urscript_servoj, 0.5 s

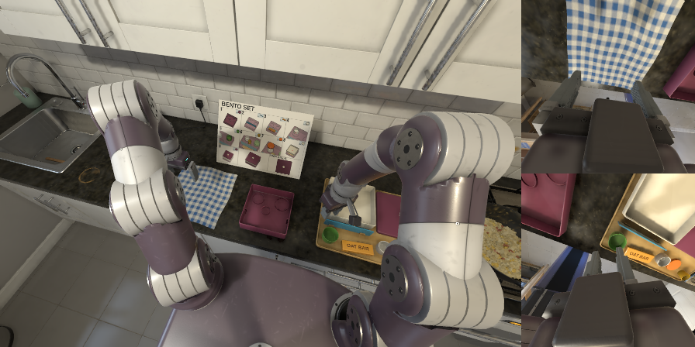R joints -11 18 21 118 0 22 -25, 370 -130 176, 0 0 -100, 58 -82 0, 30. L joints 35 32 17 96 0 34 -35, 395 426 167, 0 0 -100, 0 -100 0, 94. Torso joints 872. Base. Camera 13 20 828, 57 15 -81, 25 -97 0
servoj([-0.1850, 0.3199, 0.3650, 2.0626, 0.0031, 0.3918, -0.4310]) # right
rq_move(174) # right
servoj([0.6181, 0.5628, 0.2998, 1.6819, 0.0016, 0.5982, -0.6195]) # left
rq_move(0) # left
set_torso([0.872])
set_base([0.000, 0.000, 0.0000])

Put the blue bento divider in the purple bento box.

servoj([-0.0472, 0.3611, 0.3764, 2.0311, 0.0005, 0.3671, -0.9368]) # right
servoj([0.6177, 0.5624, 0.2999, 1.6824, 0.0008, 0.5979, -0.6183]) # left
